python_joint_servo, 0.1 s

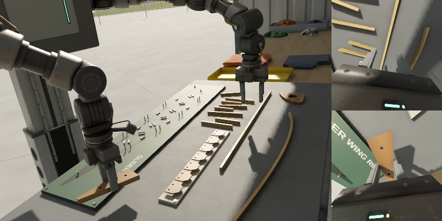R joints 83 5 -122 82 -56 -3 -97, 508 -87 64, 1 0 -100, 100 -10 1, 37. L joints 82 50 -117 61 -59 11 33, 539 545 98, 0 0 -100, 95 30 0, 56. Torso joints 908. Base. Camera 1123 -373 498, -72 60 -36, 67 73 -13
right.servo_j([1.446, 0.096, -2.136, 1.430, -0.986, -0.055, -1.688])
right.gripper.move(0.037)
left.servo_j([1.439, 0.873, -2.034, 1.064, -1.031, 0.187, 0.570])
left.gripper.move(0.056)
torso.move(0.908)
base.move(0.000, 0.000, 0.000)

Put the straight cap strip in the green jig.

right.servo_j([1.455, 0.100, -2.125, 1.630, -1.017, -0.147, -1.613])
right.gripper.move(0.000)
left.servo_j([1.378, 0.842, -2.032, 1.003, -0.985, 0.198, 0.559])
left.gripper.move(0.028)
